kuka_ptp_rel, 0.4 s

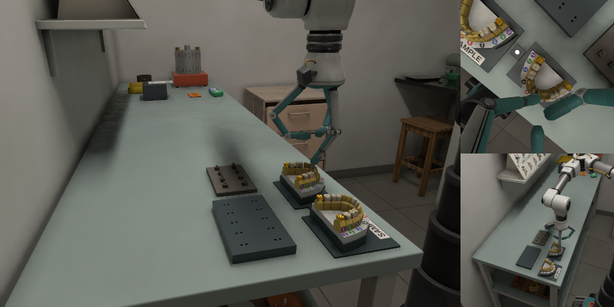R joints 92 34 -104 120 -97 78 -20, 351 -44 70, 0 0 -100, 29 -96 0, 8, tips 0 0 200, 13 8 146, -14 8 146. Torso joints 403. Base. Camera 606 518 311, -15 -92 -36, -99 16 -1

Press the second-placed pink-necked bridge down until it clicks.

PTP_REL {A1 0.10, A2 2.91, A3 0.06, A4 -1.82, A5 0.52, A6 -0.14, A7 -2.20}
GRIP(8.9)
SET_thumb({thumb_x 0.0, thumb_y 2.6, thumb_z -1.1})
